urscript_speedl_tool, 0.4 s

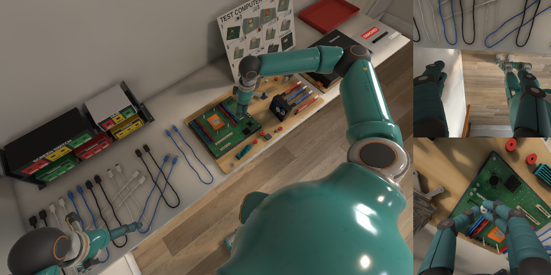R 112 723 468, 0 100 -4, -24 -4 -97, 3, tips 0 -11 146, 12 9 146, -12 9 147. L -276 578 -27, 0 100 0, 81 0 58, 126, tips 0 75 145, 12 -74 147, -12 -74 147. Base. Camera 795, -5 90 43, 100 5 0

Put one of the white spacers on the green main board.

speedl(in_tool([-0.151, 0.205, -0.018, 0.00, -0.04, 0.68]), a=5) # right
rq_move(253) # right
set_thumb([0.000, 0.000, 0.000]) # right
set_index([0.000, 0.000, 0.000]) # right
set_middle([0.000, 0.000, 0.000]) # right
speedl(in_tool([0.000, 0.000, 0.000, 0.00, 0.00, 0.00]), a=5) # left
rq_move(0) # left
set_thumb([0.000, 0.000, 0.000]) # left
set_index([0.000, 0.000, 0.000]) # left
set_middle([0.000, 0.000, 0.000]) # left
set_base([0.000, 0.000, 0.000])
